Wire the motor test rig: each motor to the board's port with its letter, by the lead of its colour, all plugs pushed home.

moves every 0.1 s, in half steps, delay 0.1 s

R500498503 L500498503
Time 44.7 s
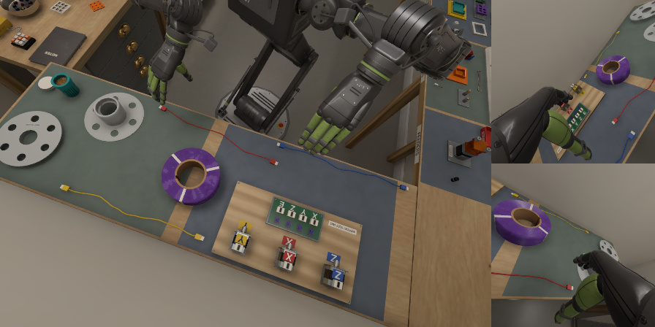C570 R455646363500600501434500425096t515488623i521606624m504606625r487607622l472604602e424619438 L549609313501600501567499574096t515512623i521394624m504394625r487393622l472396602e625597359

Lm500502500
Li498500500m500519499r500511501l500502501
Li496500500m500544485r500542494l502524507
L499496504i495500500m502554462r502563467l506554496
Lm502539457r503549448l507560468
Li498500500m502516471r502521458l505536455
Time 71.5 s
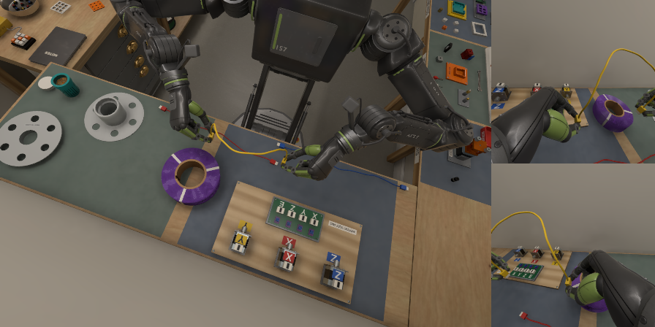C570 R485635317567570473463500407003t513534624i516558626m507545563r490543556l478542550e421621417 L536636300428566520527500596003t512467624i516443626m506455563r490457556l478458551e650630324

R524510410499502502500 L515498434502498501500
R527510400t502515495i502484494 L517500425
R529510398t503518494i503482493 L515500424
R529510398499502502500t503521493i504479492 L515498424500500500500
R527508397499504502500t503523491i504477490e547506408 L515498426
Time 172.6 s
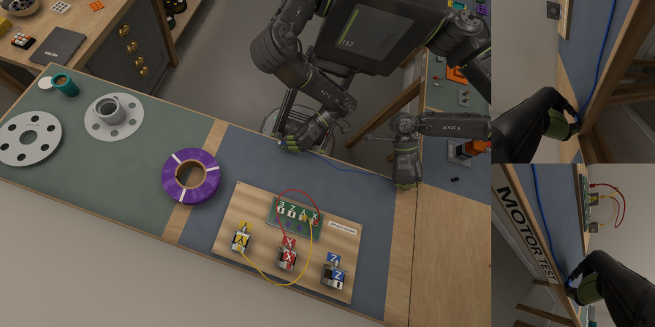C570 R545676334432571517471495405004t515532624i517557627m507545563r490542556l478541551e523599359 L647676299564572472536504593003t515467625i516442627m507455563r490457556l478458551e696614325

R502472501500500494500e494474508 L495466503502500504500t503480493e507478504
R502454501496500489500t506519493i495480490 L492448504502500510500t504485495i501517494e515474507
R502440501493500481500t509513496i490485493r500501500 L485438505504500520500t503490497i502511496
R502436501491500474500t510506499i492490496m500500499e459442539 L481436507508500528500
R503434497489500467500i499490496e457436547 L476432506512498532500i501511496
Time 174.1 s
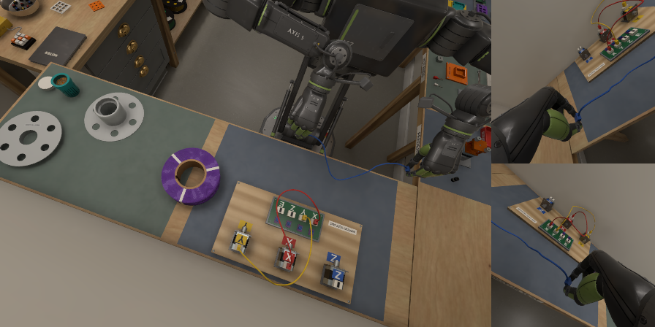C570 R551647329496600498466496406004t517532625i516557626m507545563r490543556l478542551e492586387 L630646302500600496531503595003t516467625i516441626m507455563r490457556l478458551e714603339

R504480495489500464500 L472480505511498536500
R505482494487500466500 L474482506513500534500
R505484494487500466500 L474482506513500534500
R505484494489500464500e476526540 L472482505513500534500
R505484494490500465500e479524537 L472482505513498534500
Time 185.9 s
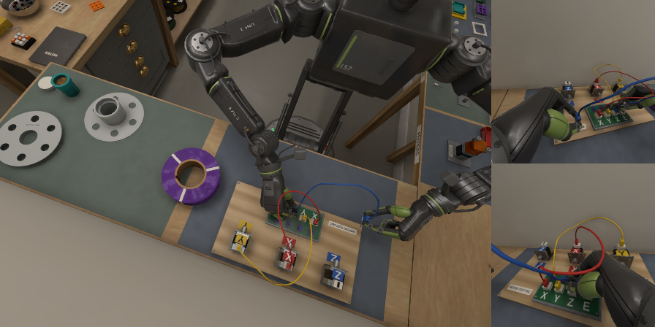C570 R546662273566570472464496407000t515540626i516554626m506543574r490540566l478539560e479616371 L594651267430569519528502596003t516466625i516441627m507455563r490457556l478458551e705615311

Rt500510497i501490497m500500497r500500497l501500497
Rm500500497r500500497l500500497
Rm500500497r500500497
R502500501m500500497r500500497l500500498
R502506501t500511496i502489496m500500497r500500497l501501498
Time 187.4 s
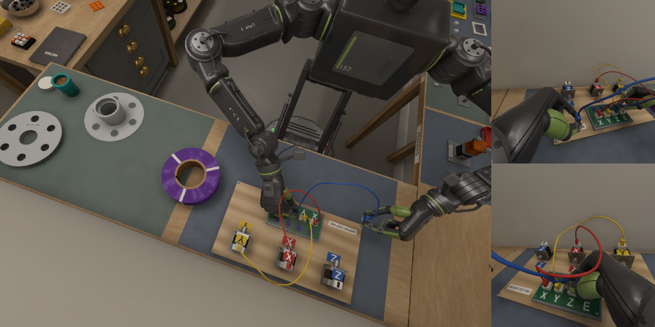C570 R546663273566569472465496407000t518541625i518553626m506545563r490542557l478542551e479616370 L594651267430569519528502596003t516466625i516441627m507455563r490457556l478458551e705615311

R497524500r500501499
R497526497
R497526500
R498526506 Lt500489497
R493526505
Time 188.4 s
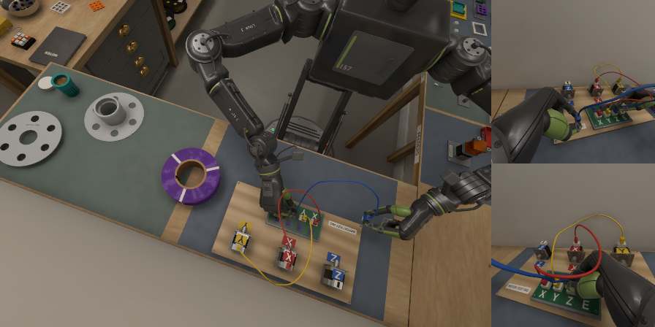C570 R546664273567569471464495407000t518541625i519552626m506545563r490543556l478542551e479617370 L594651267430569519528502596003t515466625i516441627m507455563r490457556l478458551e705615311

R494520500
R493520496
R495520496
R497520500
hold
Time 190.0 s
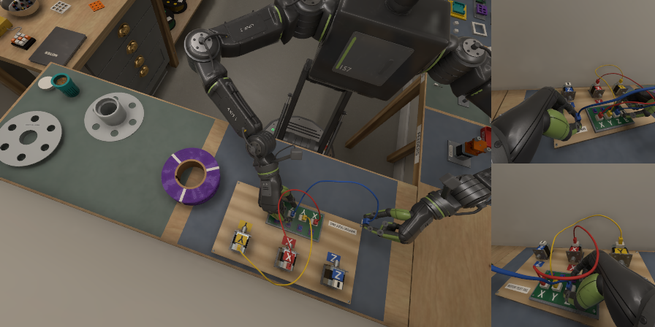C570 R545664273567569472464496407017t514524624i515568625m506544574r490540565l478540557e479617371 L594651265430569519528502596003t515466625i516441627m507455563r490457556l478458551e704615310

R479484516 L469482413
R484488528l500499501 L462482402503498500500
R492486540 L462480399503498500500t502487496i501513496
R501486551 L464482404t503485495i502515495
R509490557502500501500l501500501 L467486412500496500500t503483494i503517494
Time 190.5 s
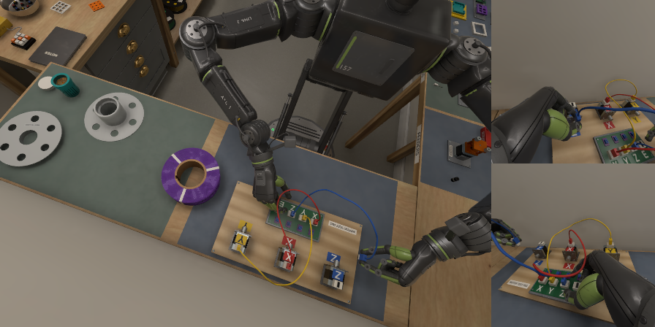C570 R541660280566569471464496407014t514526624i515567625m506544574r490540566l478539559e476614379 L584647240430568521528499596003t515466625i515441627m507455563r490457556l478458551e689614300

R515490557 L475502431t502482493i503518493
R518490552 L483520452500498500500t502480493i504520492
R525490545 L492536469i504521492
R529488537e499496507 L497540482t502485495i502515495
R525492526 L499534492t502490497i499511496e484514497
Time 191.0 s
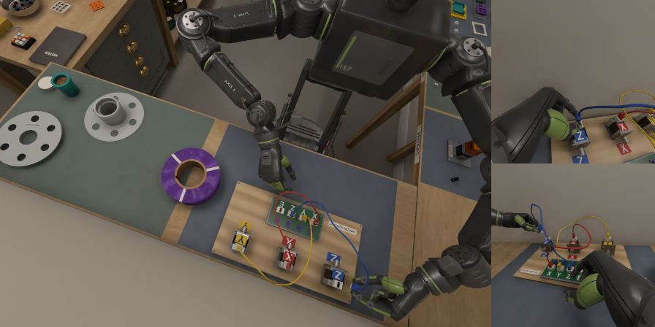C570 R545657294566570472464496407014t514526624i515567625m506544574r490540566l479539560e473615388 L578651225430568521527498596002t515465624i519441627m507455563r490457556l478458551e673618294

R517494517 L498522496
R509494511 L500508497
R503498505
hold
hold
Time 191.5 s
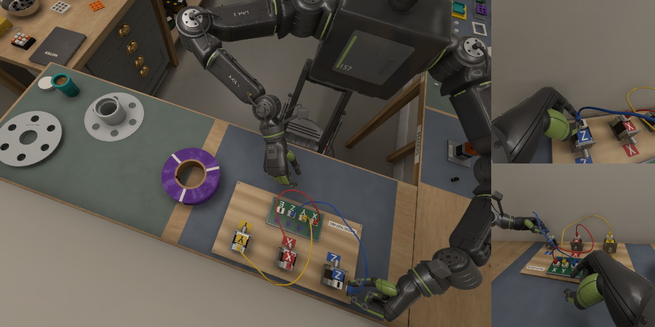C570 R548657297566570472464496407014t514526624i515567625m506544574r490540566l479539560e473614389 L578656224430568520526499596003t516466624i516441626m507455563r490457556l478458551e670621294

hold
hold
R502498501
L503496503
R502498501
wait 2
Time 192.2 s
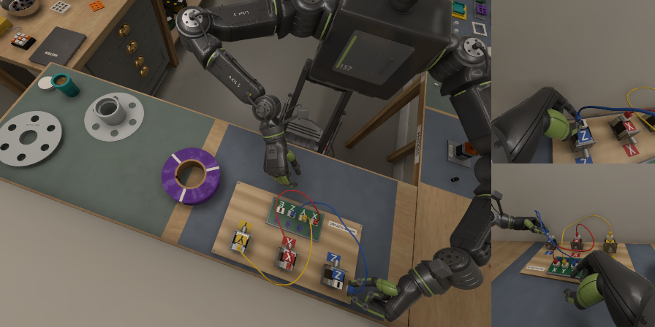C570 R548657297566570472464496407014t514526624i515567625m506544574r490540566l479539560e473614388 L578655224430568520526499596003t516466624i516441626m507455563r490457556l478458551e671620294

R493498505 L495500503
R485498508 L490500505
R478498510 L488502508498498499500
R475498511 L487500510
R477498509 L485500508
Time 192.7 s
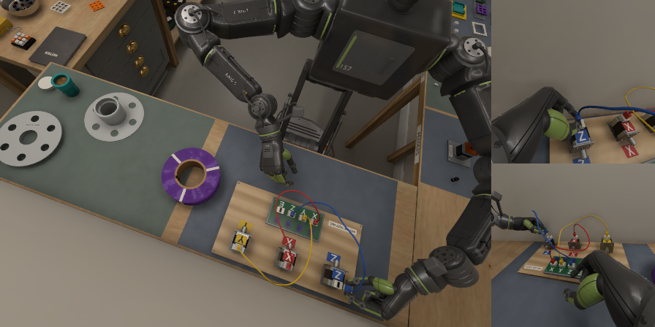C570 R545657298566570472464496407014t514526624i515567625m506544574r490540566l479539560e472614391 L576656224430568519526499597003t516466624i516441626m507455563r490457556l478458551e670620294

R481498507 L488500505497498500500
R490498505 L495500503
R497498503 L500500503500500500500
hold
hold
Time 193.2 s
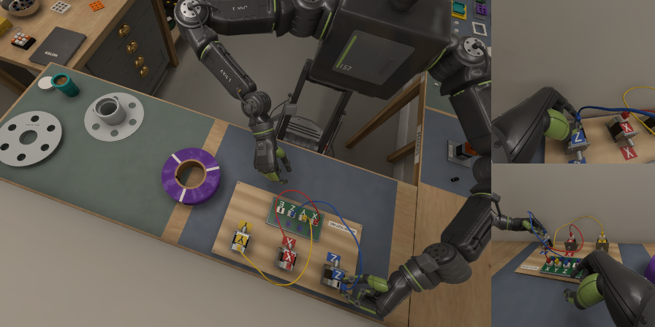C570 R541657299566569472464496407014t514526624i515567625m506544574r490540566l479539560e471613395 L574656225430569518525500597003t516466624i516441626m507455563r490457556l478458551e669620294

hold
L502500504499498502500
L500502506497498503500
L502502504
L502502501499500502500
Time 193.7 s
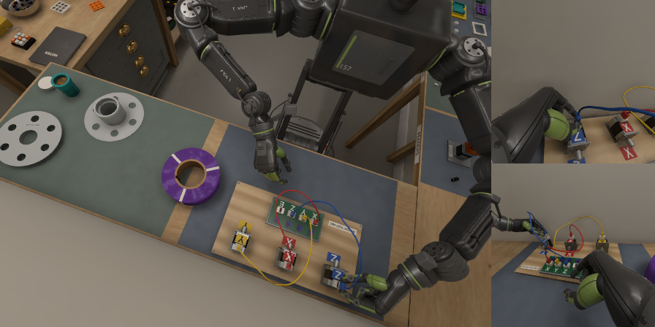C570 R541657299566570472464496407014t514526624i515567625m506544574r490540566l479539560e471613395 L574657226429568517524501597003t516466624i516441626m507455563r490457556l478458551e670620294

hold
L500498503
hold
hold
L502498501
L503498500
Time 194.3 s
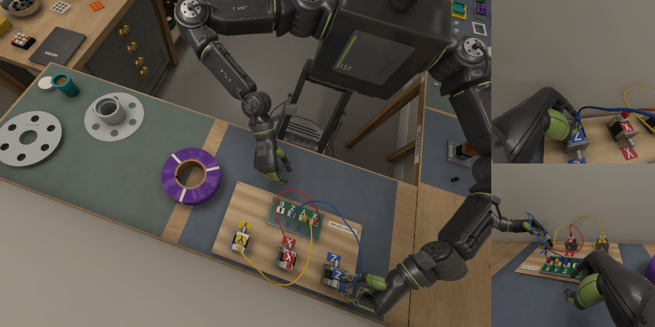C570 R541657299566570472464496407014t514526624i515567625m506544574r490540566l479539560e471613395 L574658226428568517524502597003t516466624i516441626m507455563r490457556l478458551e670621294

L502502501
L502504501
L502506501
L502506501
L500508503
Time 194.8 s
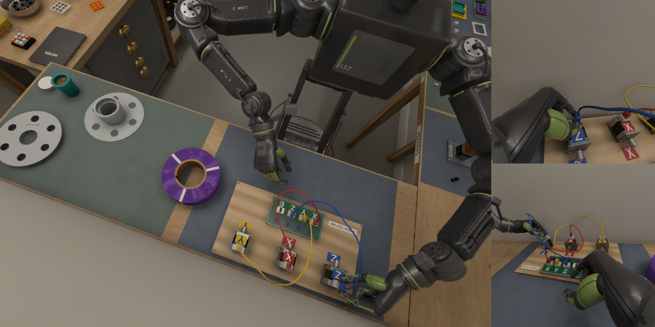C570 R541657299566570472464496407014t514526624i515567625m506544574r490540566l479539560e471613395 L574658225428568517524502597003t516466624i516441626m507455563r490457556l478458551e670622294

L499508504t500488496i501513496
L499508504t500486495i502515495
Lt500484495i502517495
Lt500482494i503519493
Lt501481493i504521492
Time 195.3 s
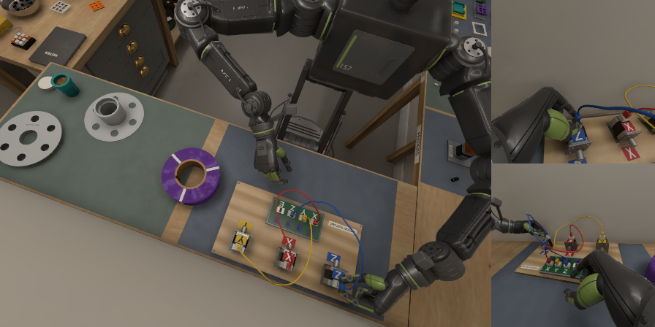C570 R541656299566570472464496407014t514526624i515567625m506544574r490540566l479539560e471613395 L574659225428567516524502597003t517465624i516441626m507455563r490457556l478458551e670622294

Lt501480493
L499510504
L497512503
L499514507
L501516511
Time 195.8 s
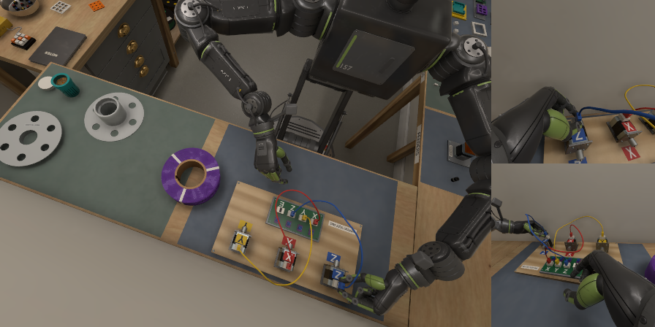C570 R541656299566570472464496407014t514526624i515567625m506544574r490540566l479539560e471613395 L574659225428567516524502597002t517466624i519442627m507455563r490457556l478458551e669622294

L499516510
L498516506
hold
hold
L496514505
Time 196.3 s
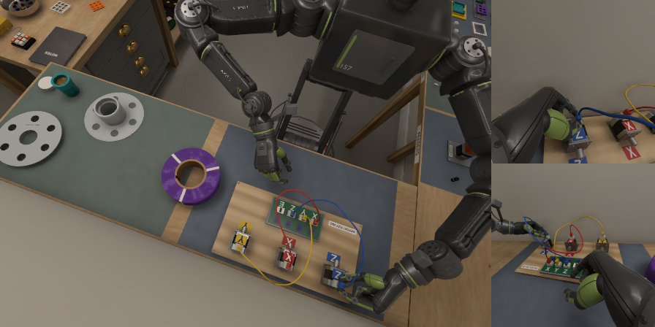C570 R541656299566570472464496407014t514526624i515567625m506544574r490540566l479539560e471613395 L574660226428567516524503597002t517465624i519441627m507455563r490457556l478458551e670623294

hold
L498514506
hold
L498512506t501485495i500517494
L500506503t500495498i499506498
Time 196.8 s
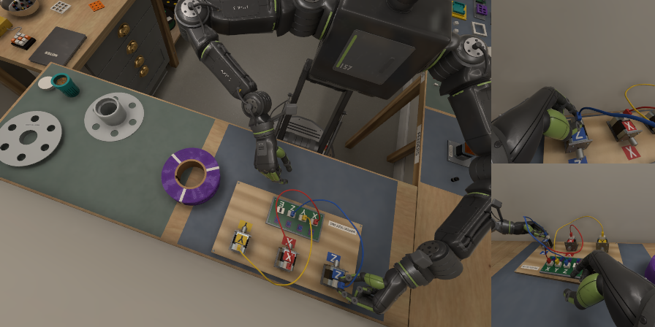C570 R541657299566570472464496407014t514526624i515567625m506544574r490540566l479539560e471613395 L574660226428567516524502597002t517465624i519441627m507455563r490457556l478458551e670623294

L502498501t500501500i500499500
L500496503t500503500i501497500
L500492503t500505500i501495500
L499484504498502499500t499506500i499493499m500501505r500502504l500501504
L497474503497504497500t499503500i497497499m500501506r500501504l500501503
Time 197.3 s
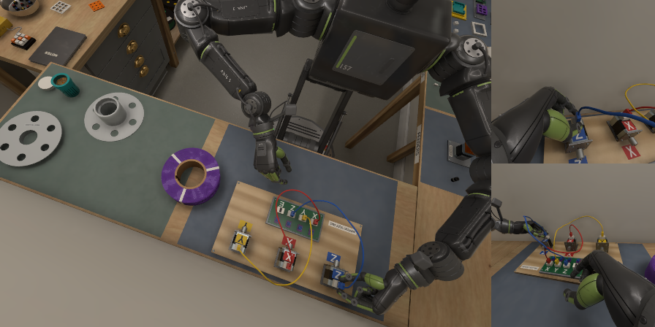C570 R541657299566570472464497407014t514526624i515567625m506544574r490540566l479539560e471613395 L574659226429568517524501597007t517469624i519438627m507455563r490457556l478458551e670622294

L495470503497506497500t499500500m500500506r500502507l501502505
L495470503498506499500i498502499m499500506l500500503
L497480503m499501504r500501505l500500503
L502492501500502500500m500501503r500500502l500500502
Lm500500502r500500502
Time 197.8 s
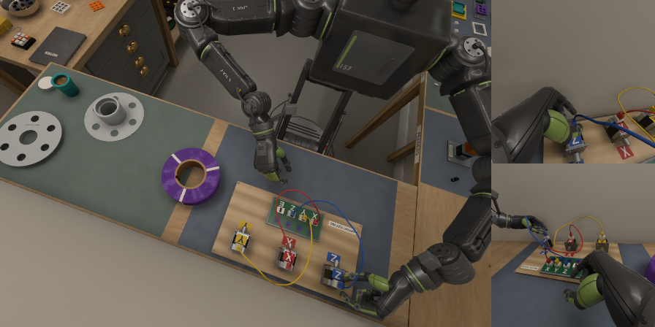C570 R541656299566570472464496407014t514526624i515567625m506544574r490540566l479539560e471613395 L573653226430569518528503596010t516471624i516436625m506456572r490460564l478460557e669620294

Ll500500501
Ll500500501
hold
Lt499495500i500504500l501501501
L506500500l501501501
L507500498t500495500i500504500
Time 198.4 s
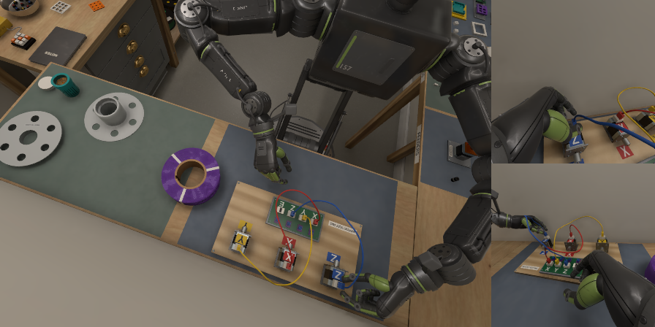C570 R541657299566570472464496407014t514526624i515567625m506544574r490540566l479539560e471613395 L573653226430569519529503596008t515470624i515437625m506456574r490460566l478460559e668620294

Lt500495500i500504500
Lt500496500i500504500
L502498504t500496500i501504500
L502502504t500495500i501504500
L502510501t500495500i501504500
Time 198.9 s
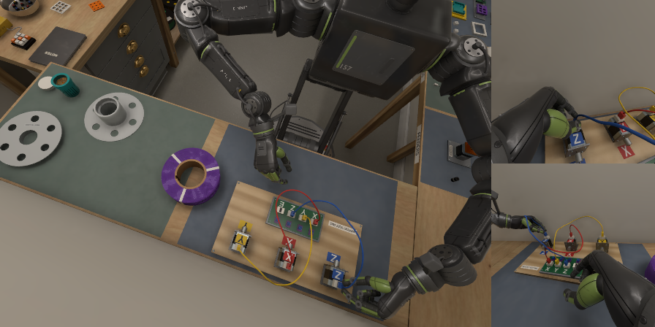C570 R541657299566570472464496407014t514526624i515567625m506544574r490540566l479539560e471613395 L573654226430569519529503596000t515462624i516443625m506456574r490460566l479461559e669620294

L502512501t499495500i500505500e496502499
Lt499493499i500505499
Li501507498
Li501505498
Lt499491496i502511496m500500499r500500498l500500499
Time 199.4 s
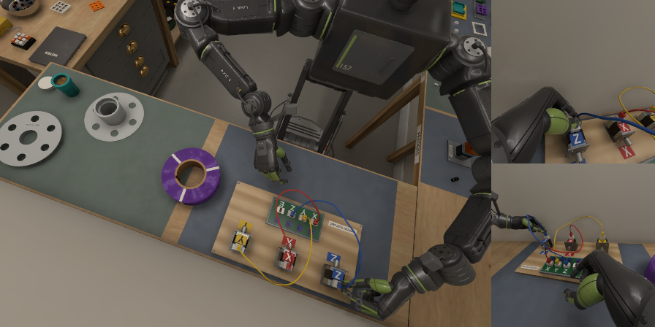C570 R541657299566570472464496407014t514526624i515567625m506544574r490540566l479539560e471613395 L574654225430569519528503596000t517459626i516445626m506456574r490460566l479461559e669620294

Lt499486494i502517494m500500497r500500497l500500497
L500510506t500484493i503518493r500500497l501500497
L500512506t500483494m500500497r500500497
L500516503m500500497r500500497l501499498
L500518503m500500497r500500497l500500498
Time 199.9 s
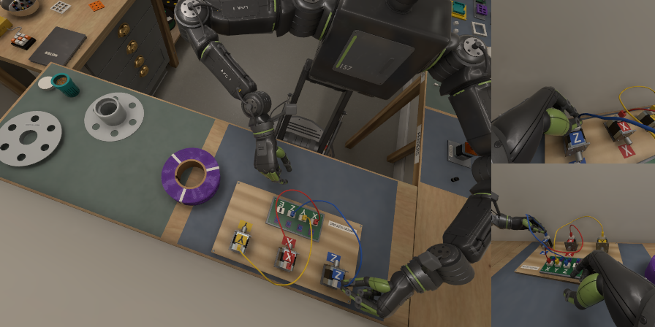C570 R541657299566570472464496407014t514526624i515567625m506544574r490540566l479539560e471613395 L574655226430569519529503596000t520459625i520448626m506456570r490460562l479461556e669620294

L501520498m500500497r500500497l500500498
L503522500m500500497r500500497l500500498
L505522504m500500497l500499498
L502522507m500500497r500499498l500499498
L496520505m500500497
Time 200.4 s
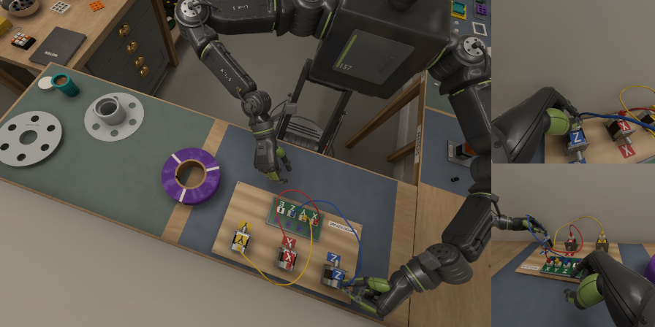C570 R541656299566570472464496407014t514526624i515567625m506544574r490540566l479539560e471613395 L574655226429568519528503596000t520459625i521448626m506456565r491460558l479460553e669621294

L497520500m500499498l500499499
L503520500r499499499
L504518501l500499499
L500518506500500497500r499499499
L498516506r500498499
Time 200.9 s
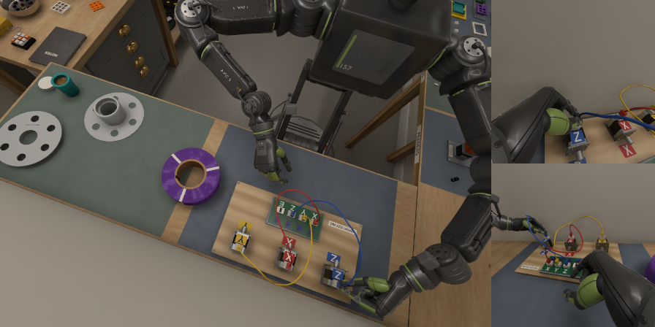C570 R541657299566570472464496407014t514526624i515567625m506544574r490540566l479539560e471613395 L574656226429568518528503596000t520459625i521448626m506455563r490459557l478459551e669622294

L496516502
L496516499
L499516502
hold
L500516503
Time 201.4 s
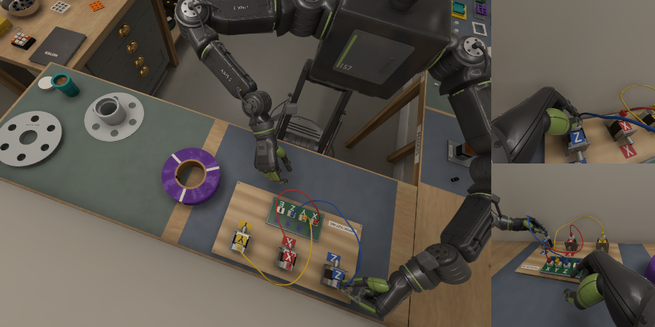C570 R541656299566570472464496407014t514526624i515567625m506544574r490540566l479539560e471613395 L574656226430569518528504596000t520459625i521448626m506455563r490457556l478458551e668622294

hold
hold
L499516504
hold
hold
hold
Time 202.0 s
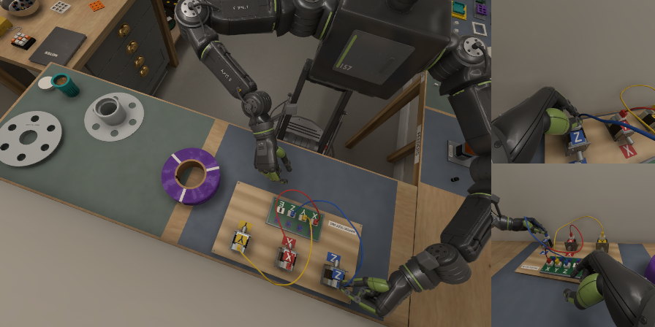C570 R541656299566570472464496407014t514526624i515567625m506544574r490540566l479539560e471613395 L574656226430569518528504596000t521458625i521448626m506455563r490457556l478458551e669622294

hold
hold
hold
hold
hold
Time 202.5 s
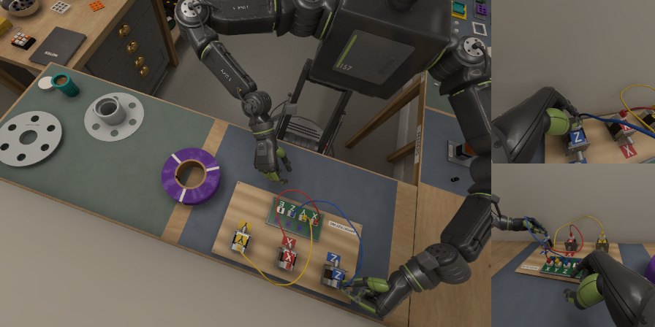C570 R541656299566570472464496407014t514526624i515567625m506544574r490540566l479539560e471613395 L574656226430569518528504596000t521458625i521448626m506455563r490457556l478458551e669622294

hold
L500516503
L502516501
L503518500
L504522498
L504524501
L505526507
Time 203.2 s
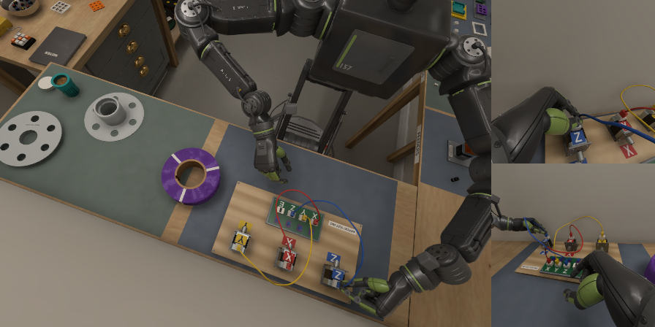C570 R541656299566570472464496407014t514526624i515567625m506544574r490540566l479539560e471613395 L574656225429568518528504596000t521459625i521448626m506455563r490457556l478458551e668622294

L499526507
L495526503
hold
L500526503
hold
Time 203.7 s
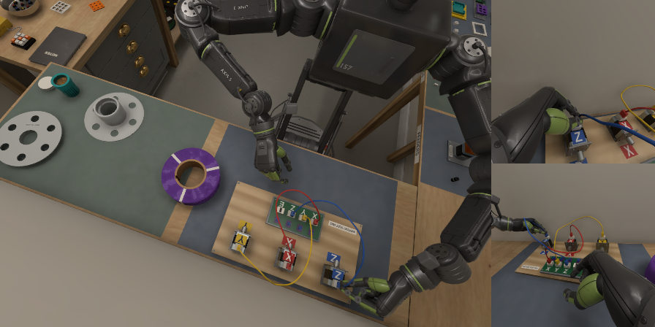C570 R541656299566570472464496407014t514526624i515567625m506544574r490540566l479539560e471613395 L574656225429568518528504596000t521458625i521448626m506455563r490457556l478458551e669622294

hold
hold
R500498500t500493500i500507500 L500522503t496485494i498515494
R499496502t500492500i500508500 L500518503t495494497i497508497m500500502r500501502l500501501
R496494505 L502512501500500497500t495510499i497492500m500501507r500501504l501502506
R495492506 L507504501t497522500i498478500m500501507r500503507l501502505
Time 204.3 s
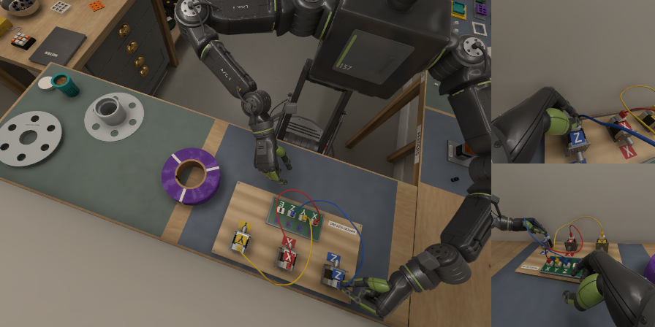C570 R541656300566570472464496407022t514521624i515572625m506544574r490540566l479539560e471613395 L573656225429568518528504596000t518459625i517448626m506455563r490457556l478459551e669622294

R496492507t501499500 L516490500500500500500t497523500i498476500m500500506r500502507l500501503
R497490510 L525470498t496521499i498482499m500500502l500500502
R495490512 L540454500t498506499i499494499m500500502e529476503
R494490510 L553452506i499500500m500500503r500500502l500500502
R495490509 L560464525501500498500t500497501i500502501
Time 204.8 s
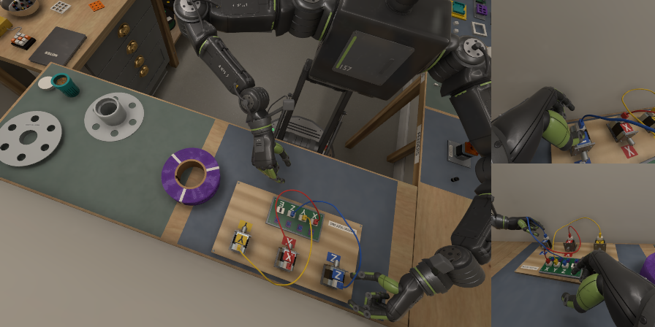C570 R539655301566570472464497407026t515518624i515575625m506544574r490540566l479539560e471612399 L577653224429568518528504596029t515484624i515424625m506456571r490460565l478461557e673620295

R495490509 L561480549503502497500l500500502
R495490509 L553492574
R495490509 L544498590l501500501
R495492509 L540502597500500500500
R494492510 L540502597e572488548
